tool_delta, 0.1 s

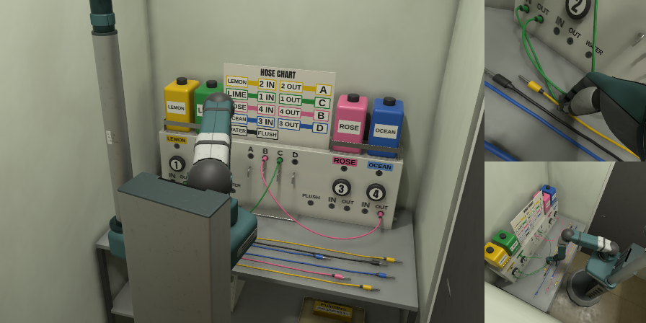R -86 1052 1501, -18 98 6, 26 -2 96, 0, tips 16 48 124, 16 61 126, 6 45 74. Base. Camera 1072, 0 45 89, 100 -1 0

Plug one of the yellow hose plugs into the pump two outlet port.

R464496496500496504500t501513495i503483495m501500497 B500500501
